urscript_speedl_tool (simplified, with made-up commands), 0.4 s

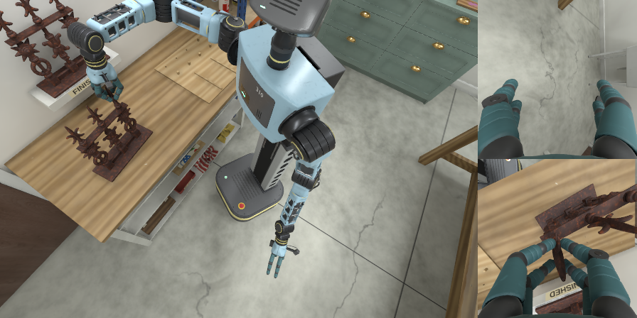R -428 686 574, -10 99 -7, -81 -12 -57, 5, tips 19 -10 130, 19 11 131, -19 11 131, -19 -10 131. L 266 1209 5, -8 70 -71, -46 -66 -60, 112, tips 19 66 131, 19 -66 131, -19 -66 131, -19 66 131. Base. Camera 1827, 6 90 43, 100 -7 0

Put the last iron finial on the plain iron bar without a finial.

right: speedl(in_tool([0.000, -0.019, 0.009, -0.37, 0.00, 0.00]), a=5)
right: rq_move(124)
right: set_thumb([0.000, -0.061, 0.000])
right: set_index([0.000, 0.061, -0.001])
right: set_middle([0.000, 0.061, -0.001])
right: set_ring([0.000, -0.061, 0.000])
left: speedl(in_tool([0.000, 0.000, 0.000, 0.00, 0.00, 0.00]), a=5)
left: rq_move(0)
left: set_thumb([0.000, 0.000, 0.000])
left: set_index([0.000, 0.000, 0.000])
left: set_middle([0.000, 0.000, 0.000])
left: set_ring([0.000, 0.000, 0.000])
set_base([0.000, 0.000, 0.000])
